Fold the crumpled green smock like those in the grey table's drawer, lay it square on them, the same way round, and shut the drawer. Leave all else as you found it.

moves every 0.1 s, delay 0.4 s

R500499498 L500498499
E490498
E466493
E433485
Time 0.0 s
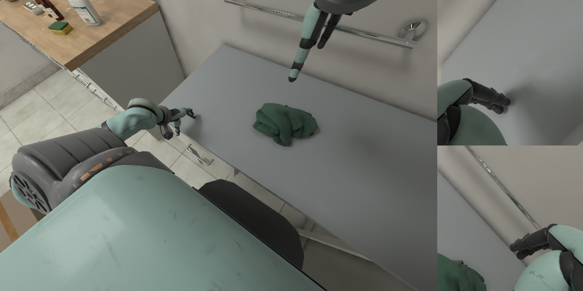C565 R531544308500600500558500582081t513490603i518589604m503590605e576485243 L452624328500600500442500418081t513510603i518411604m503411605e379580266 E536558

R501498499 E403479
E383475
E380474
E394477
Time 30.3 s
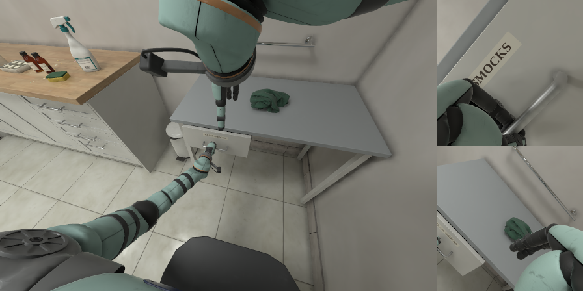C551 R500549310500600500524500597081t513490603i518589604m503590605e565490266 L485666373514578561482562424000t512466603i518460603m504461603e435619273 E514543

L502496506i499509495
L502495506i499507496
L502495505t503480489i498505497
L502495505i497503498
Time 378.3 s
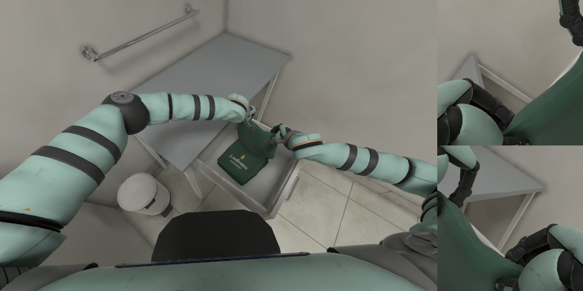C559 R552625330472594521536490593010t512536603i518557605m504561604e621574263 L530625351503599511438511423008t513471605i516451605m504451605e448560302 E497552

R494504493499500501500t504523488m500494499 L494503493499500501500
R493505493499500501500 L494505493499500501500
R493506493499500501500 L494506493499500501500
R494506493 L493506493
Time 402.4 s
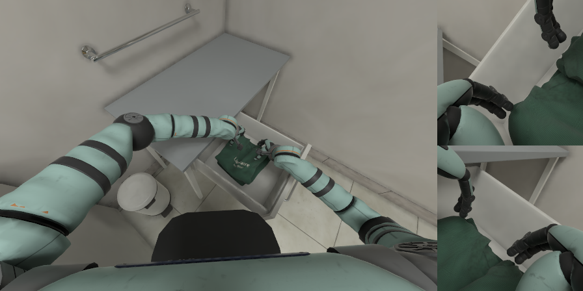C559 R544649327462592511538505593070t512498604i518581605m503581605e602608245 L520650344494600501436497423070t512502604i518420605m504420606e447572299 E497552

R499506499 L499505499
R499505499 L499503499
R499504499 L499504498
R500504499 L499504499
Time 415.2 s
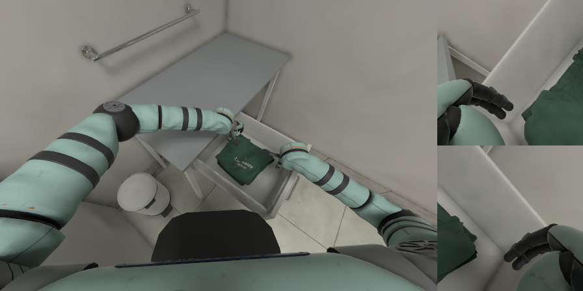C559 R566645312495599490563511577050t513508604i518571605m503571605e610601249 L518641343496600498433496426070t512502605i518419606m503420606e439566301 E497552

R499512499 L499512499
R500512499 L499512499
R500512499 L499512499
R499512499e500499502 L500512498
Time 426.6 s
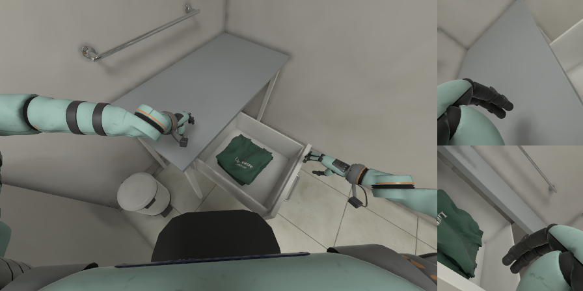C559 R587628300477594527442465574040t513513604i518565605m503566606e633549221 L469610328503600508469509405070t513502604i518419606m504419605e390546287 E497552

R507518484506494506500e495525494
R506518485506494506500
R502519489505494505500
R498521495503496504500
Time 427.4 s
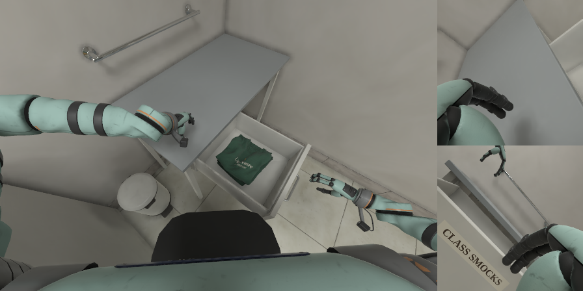C559 R594643287457582538437443553040t513513604i518565605m503566606e629567212 L469610328503600508469509405070t513502604i518419606m504419605e390546287 E497552

R495516500
R493510503500499500500
R493508504
R493507504
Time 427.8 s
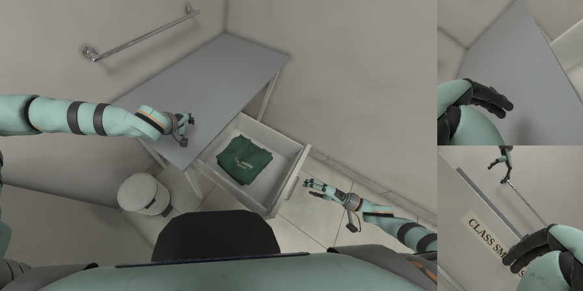C559 R593654286450578538438437547040t513513604i518565605m503566606e626579215 L469610328503600508469509405070t513502604i518419606m504419605e391546287 E497552

R493507504
R493508504
R493508503
R493507504
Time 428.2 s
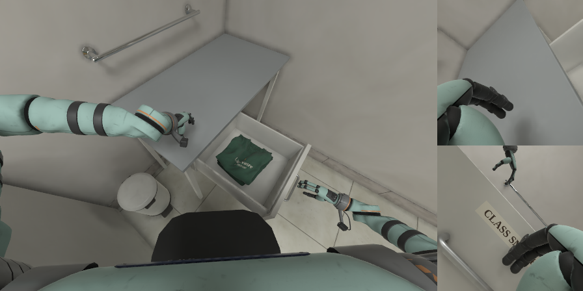C559 R590660287448576538438435545040t513513604i518565605m503566606e623585218 L469610328503600508469509405070t513502604i518419606m504419605e391546287 E497552

R494507504
R494507504
R496504502
hold
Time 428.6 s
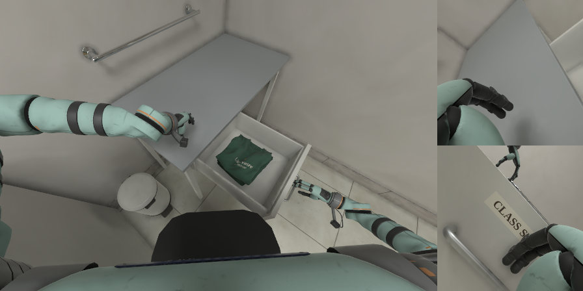C559 R587664289448576538438435545040t513513604i518565605m503566606e621589220 L469610328503600508469509405070t513502604i518419606m504419605e391546287 E497552

R499498499
hold
Rt500503500i500498500m500496499
Rt500506500i500496500m500494499
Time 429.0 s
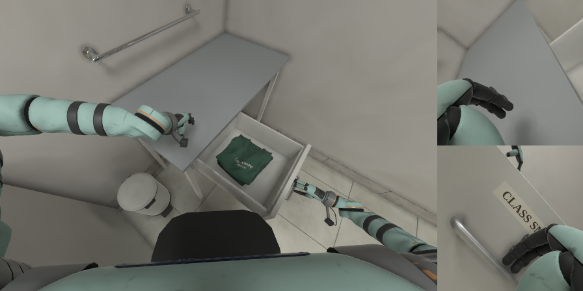C559 R585668291448576538438435545040t513513604i518565605m503566606e619593222 L469610328503600508469509405070t513502604i518419606m504419605e391546287 E497552

R500498499m500495500
Rt500504500i500496500m500496500
R499498499500501500500t500504500i500496500m500496500
Ri500496500m500495500
Rt500503500i500496500m500495500
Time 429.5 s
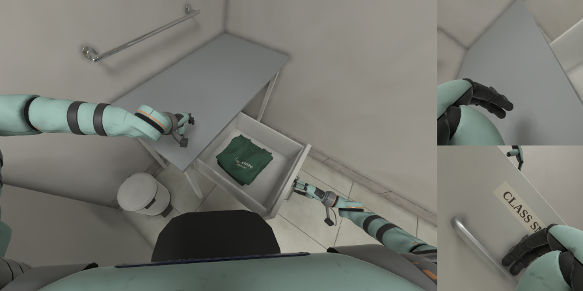C559 R585668291448576538438436545033t513516604i518563605m503562605e619593222 L469610328503600508469509405070t513502604i518419606m504419605e391546287 E497552

Rt500504500i500496500m500495500
Ri500496500m500495500
Rt500504500i500496500m500495500
Rt500504500i500496500m500495500
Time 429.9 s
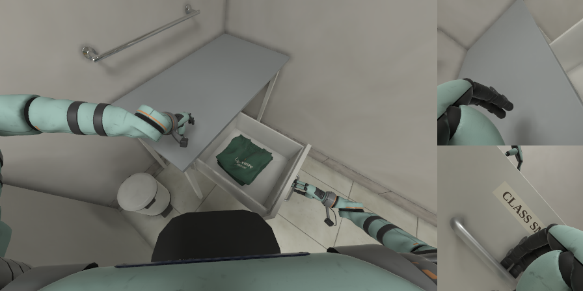C559 R585668291448576538439436545024t513521604i518558605m503557605e619592221 L469610328503600508469509405070t513502604i518419606m504419605e391546287 E497552

Rt500504500i500496500m500495500
Rt500504500i500496500m500495500
Rt500504500i500496500m500500499
R500498499t500504500i500496500m500501499
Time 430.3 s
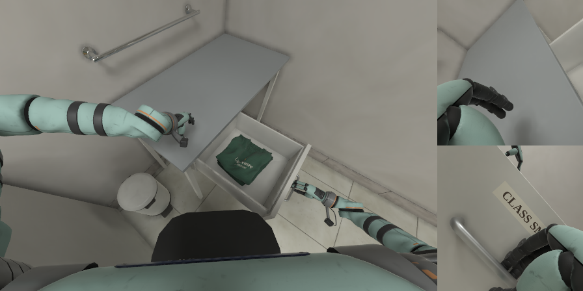C559 R585668291448576538439436545015t513524604i518553605m503551605e619592221 L469610328503600508469509405070t513502604i518419606m504419605e391546287 E497552

Rt499504500i500501500
Rt499504500i500501500
Rt500504500
Rt500504500
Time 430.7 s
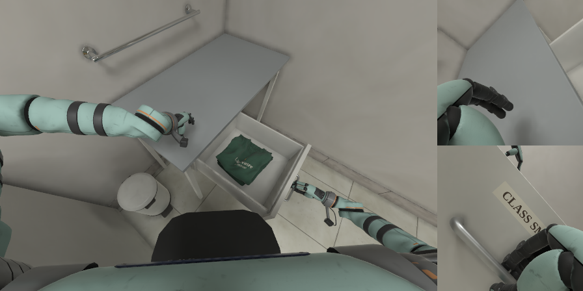C559 R585668291448576538439436545007t513529604i518549605m503549605e619592221 L469610328503600508469509405070t513502604i518419606m504419605e391546287 E497552

Rt500502499i500498499
Rt501511495i500491497m500496498
Rt503520490i499485494m501492497
Rt503525487i499482492m501490496
R499497500m501492496
R498497501
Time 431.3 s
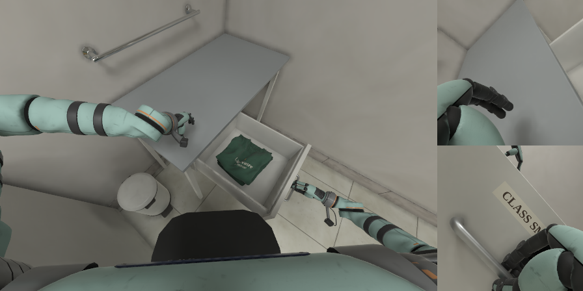C559 R585668291448576538439436545003t513534604i518550605m503550605e619592221 L469610328503600508469509405070t513502604i518419606m504419605e391546287 E497552

R497496502500499500500
R496495502m500495498
R495495503
R494495503
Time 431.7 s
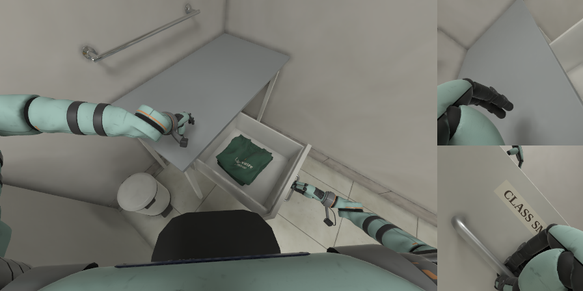C559 R584668291448577538438436546000t513537603i516546604m504546604e619593221 L469610328503600508469509405070t513502604i518419606m504419605e391546287 E497552

R492495505
R488495508i501489495
R486495509
R486495509
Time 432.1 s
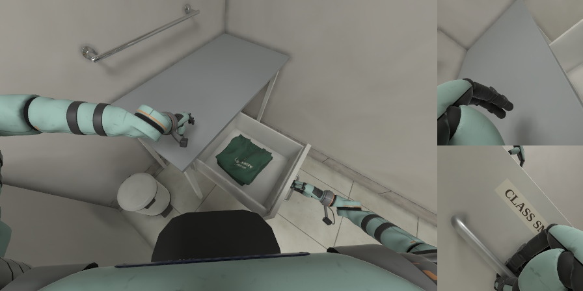C559 R583668292448577538438436545000t512536603i516543603m504543602e618593222 L469610328502600508469509405070t513502604i518419606m504419605e390546287 E497552

R485495510
R483495511
R481495512
R480495513
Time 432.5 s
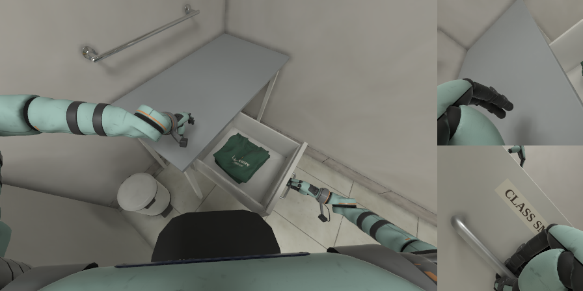C559 R579668294448577538438436545000t512536603i516542603m504542602e618594223 L469610328502600508469509405070t513502604i518419606m504419605e390546287 E497552

R480495513i500489495m500498499
R481495512
R481495512
R480495513t504525487i499489494
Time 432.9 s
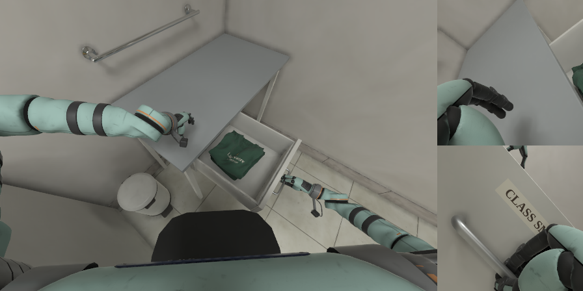C559 R573668299448577538438436545000t512536603i516542603m504542602e616596225 L469610328502600508469509405070t513502604i518419606m504419605e390546287 E497552

R480495513m500497499
R480495512
R480495512
R480494512i497491495
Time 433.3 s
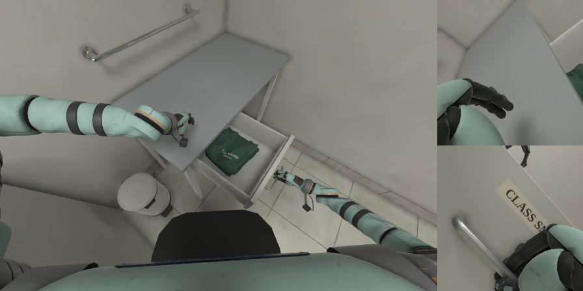C559 R566668304448577538438436545000t512536603i518541603m504542602e614598228 L469610328502600508469509405070t513502604i518419606m504419605e390546287 E497552

R480494512
R479494512i497492496
R479494512
R480494512i496494497
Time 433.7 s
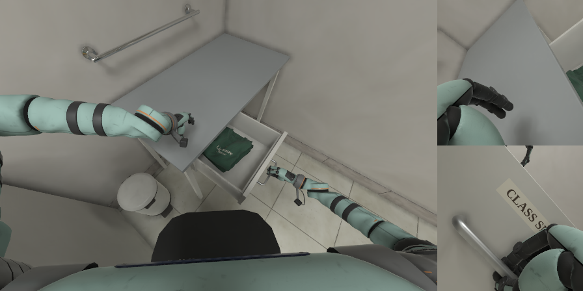C559 R559669309448577538438436545000t511536603i519540602m504542602e612601232 L469610328502600508469509405070t513502604i518419606m504419605e390546287 E497552

R480494511
R480494511
R480494512i498492495
R479494513
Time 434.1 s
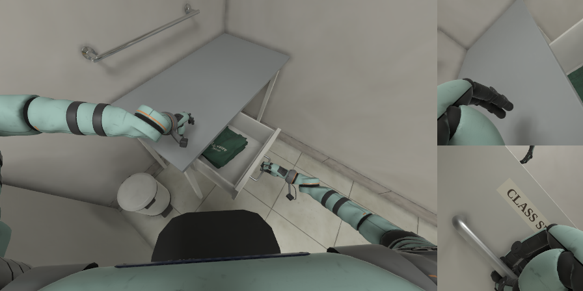C559 R552669315448577538438436545000t512536603i521539602m504542602e609604236 L469610328502600508469509405070t513502604i518419606m504419605e390546287 E497552

R479494512
R480494512
R480494512
R480494512
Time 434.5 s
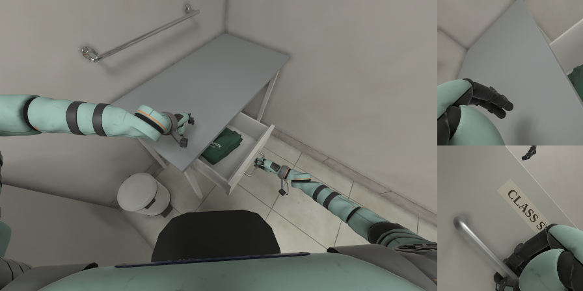C559 R545669320448577538438436545000t510536603i517539602m504542603e606606241 L469610328502600508469509405070t513502604i518419606m504419605e390546287 E497552

R480494512
R480494512
R479494512
R479494512
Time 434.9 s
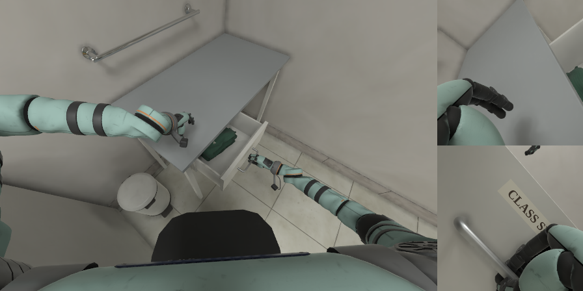C559 R537669325448577538438436545000t509536603i516539602m504542603e602608246 L469610328502600508469509405070t513502604i518419606m504419605e390546287 E497552

R480494511
R480494511
R479494511
R479494512i500492496
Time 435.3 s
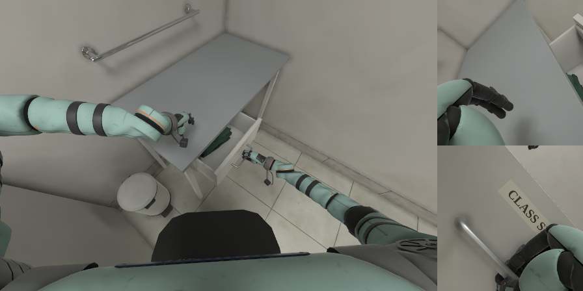C559 R530669330448577538438436545000t509536603i516539602m504543603e597610251 L469610327502600508469509405070t513502604i518419606m504419605e390546287 E497552

R480494511
R482494509
R483494507i497494497
R483494507
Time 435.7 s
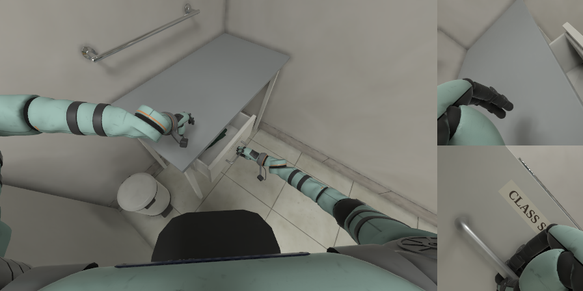C559 R523669335448577538438436545000t509536603i516539602m504543603e592611256 L469610327502600508469509405070t513502604i518419606m504419605e390546286 E497552

R484494506
R488494505i501492496
R490494504
R490494504
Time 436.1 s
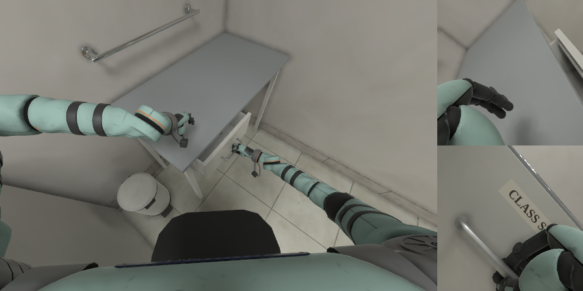C559 R518669339448577538438436545000t509537603i517538602m504543603e587611260 L469610327502600508469509405070t513502604i518419606m504419605e390546286 E497552

R491494503
hold
hold
hold
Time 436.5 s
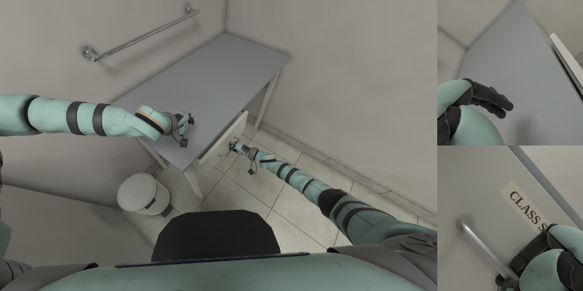C559 R514669342448577538438436545000t508536603i515538602m504543603e584612263 L469610327502600508469509405070t513502604i518419606m504419605e390546286 E497552

R495494500
R494494501
R492494502
R491494503
R492494503
R492494502
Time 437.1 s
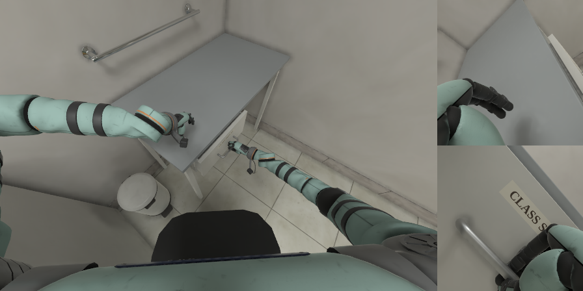C559 R514669343448577538438436545000t508536603i515538602m504543603e583612264 L469610327502600508469509405070t513502604i518419606m504419605e390546286 E497552

R492493502
R492493502
R492494502500500500500i501493496
R492493502
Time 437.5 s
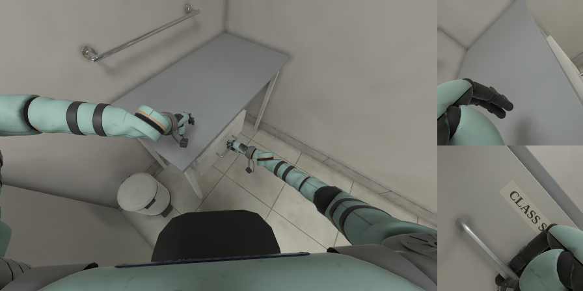C559 R512669344448577538438436545000t508536603i515538602m504543603e581612265 L469610327502600508469509405070t513502604i518419606m504419605e390546286 E497552

R492493502
R492493501
R492493500
R493493500
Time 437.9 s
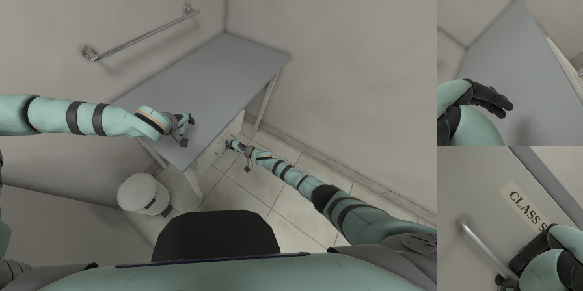C559 R510669345448577538438436546000t508536603i516538602m504543603e580612266 L469610327502600508469509405070t513502604i518419606m504419605e390546286 E497552

R493493500
R493493500
R493493500
R493493500
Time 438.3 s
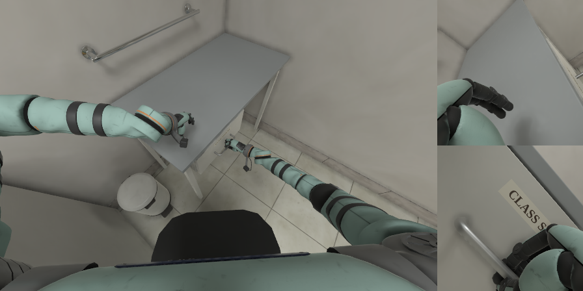C559 R509669346448577538438436546000t510536603i519537601m504543603e579612267 L469610327502600508469509405070t513502604i518419606m504419605e390546286 E497552

R493493500
R493493500t507525487
R493493500
R492493500t506525487i498495497
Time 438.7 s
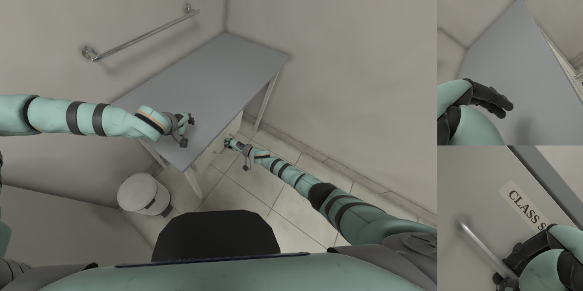C559 R509669346448577538438436546000t510536603i519537601m504543603e578612267 L469610327502600508469509405070t513502604i518419606m504419605e390546286 E497552

hold
R491493501
R491493502i499494497
R491493502
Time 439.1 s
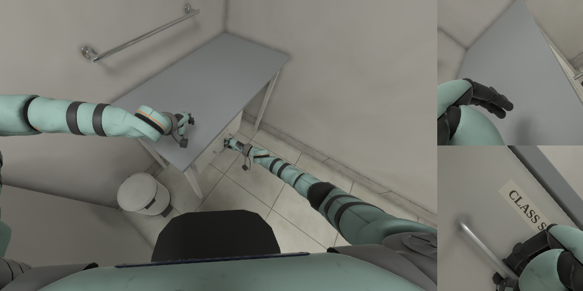C559 R508669347448577538438436546000t510536603i519537601m504543603e577612268 L469610327502600508469509405070t513502604i518419606m504419605e390546286 E497552

R490493502
R490493503
R490493504
R499498499500500500500
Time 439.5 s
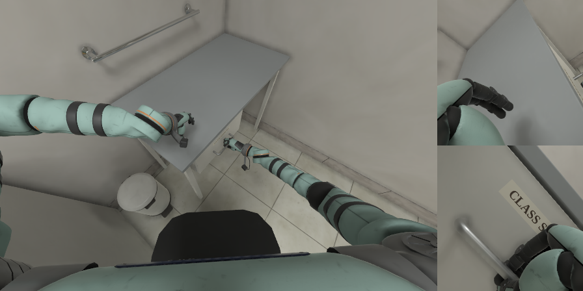C559 R508669347448577538438436546000t508535603i516537601m504543603e576612268 L469610327502600508469509405070t513502604i518419606m504419605e390546287 E497552

hold
Rt508525488i501493496
hold
hold
Rt507523489
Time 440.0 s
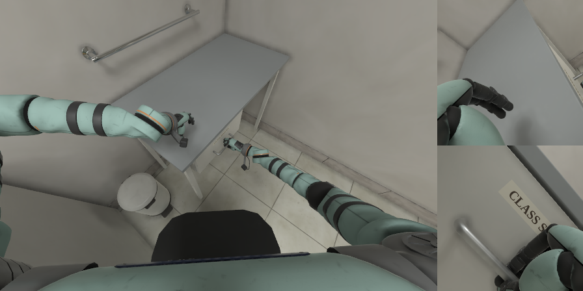C559 R508669347448576538439435546000t508536603i516537601m504543603e576612268 L469610328502600508469509405070t513502604i518419606m504419605e390546287 E497552

Rt504514494i500495497m500497498
R497495499t501502500i500499500m500499500
R498494498t500499500i500501500m500501500
Rt500499499i500502500m500502500
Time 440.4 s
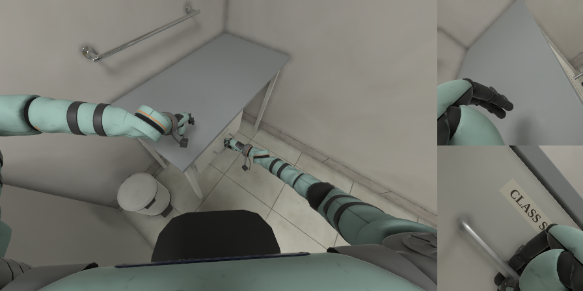C559 R508669347448577538439436546000t509537603i517537601m504544603e577612268 L469610327503600508469509405070t513502604i518419606m504419605e390546287 E497552

R499495498t501500499i500503500m500503500
R501495497t501500499i500503500m500503500
R502496497t503494500i500510502m500508501
R502496497t504487500i500518503m500513501
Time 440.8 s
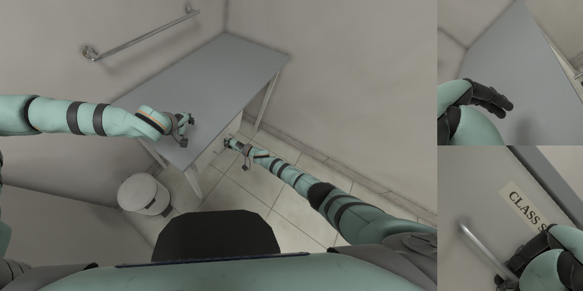C559 R508668347448577538439436546000t507533604i517538601m504544603e578612268 L470610327503600508469509405070t513502604i518419606m504419605e391546287 E497552

R502496498500499499500t505481500i501520503m500513501
R502497498t503487500i501515502m500511501
R501497498t501494501
Rt500500501i500504501
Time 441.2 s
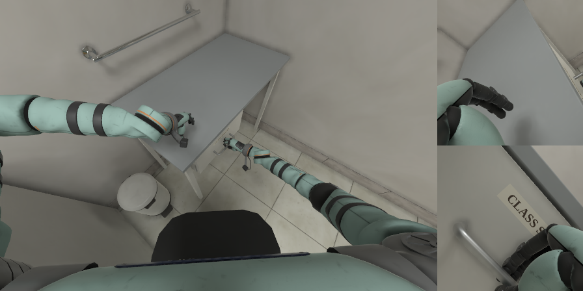C559 R509667346448577538439436546006t509528604i517544602m504550604e579612268 L470610327503600508469509405070t513502604i518419606m504419605e391546287 E497552

hold
Ri500501500m500502500
R501496498
R505492496m500502501
